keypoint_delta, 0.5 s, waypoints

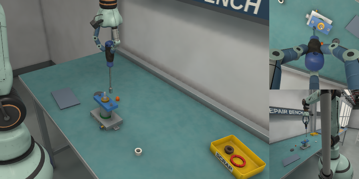R -83 363 827, 0 100 1, -57 -1 82, 26, tips 0 -21 146, 18 11 146, -18 11 146. Base. Camera 1591, 2 55 83, 100 -3 0

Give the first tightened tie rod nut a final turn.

R504535497494500510506501483t500517492i477487486m523486486
